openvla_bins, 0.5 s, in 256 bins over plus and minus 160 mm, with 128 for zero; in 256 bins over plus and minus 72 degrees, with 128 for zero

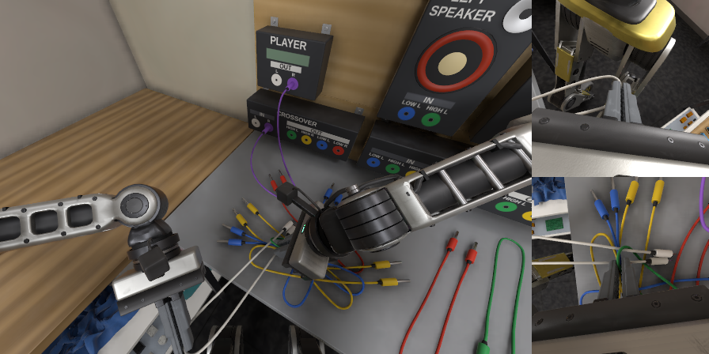R 33 142 407, -43 44 79, 40 -69 60, 7. L -122 241 302, 32 95 -6, -92 29 -25, 3. Base. Head 0 49. Camera 1242, 0 -66 -75

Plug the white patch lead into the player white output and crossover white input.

129 123 127 128 128 128 0 120 131 128 127 130 131 0 128 128 128 128 128
